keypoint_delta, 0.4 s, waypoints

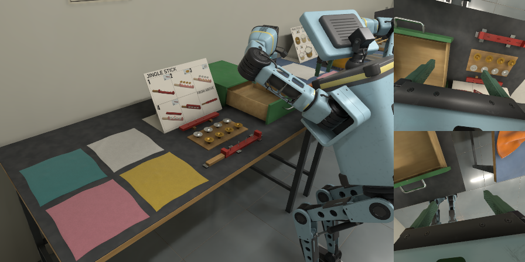R 708 519 1553, 0 100 0, 76 0 65, 110. L 331 489 1343, 0 100 0, -76 0 -65, 110. Base. Camera 749, 2 51 86, 100 -3 0

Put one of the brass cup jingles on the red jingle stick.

L494503496534500532468500468
